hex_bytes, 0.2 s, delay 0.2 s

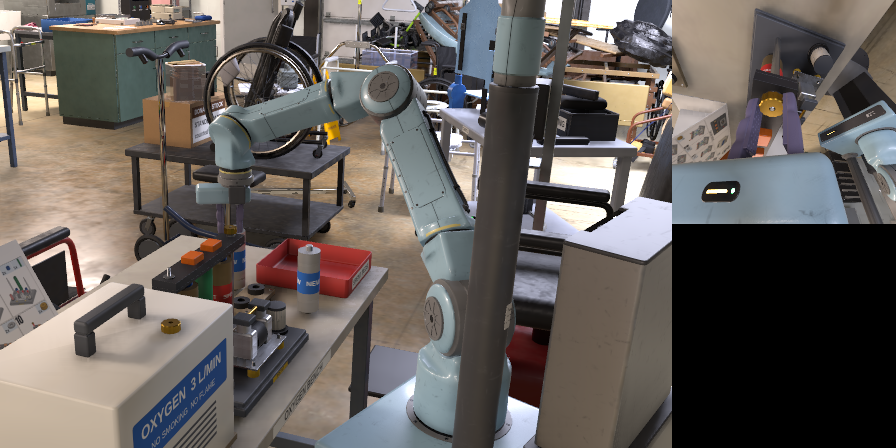R -182 492 1404, 1 100 0, 98 -1 19, 25. Base. Camera 735, 1 32 95, 100 -4 0

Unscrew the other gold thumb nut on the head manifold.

80080080080080080072B800800800
